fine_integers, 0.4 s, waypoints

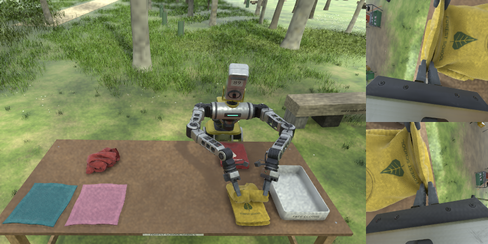R 704 -72 866, 59 31 -75, 78 3 63, 7. L 700 67 866, 60 -28 -75, -78 -2 -62, 6. Base. Camera 1478 -387 1803, -84 2 -54, 1 100 2
70410,-7241,86611,17857,20486,9657,716,70044,6663,86554,-18413,19878,-9471,646,0,0,0

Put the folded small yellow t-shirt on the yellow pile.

74349,-7022,84149,16741,19768,10600,570,73895,6837,84024,-17346,18995,-10293,454,-6,1,1
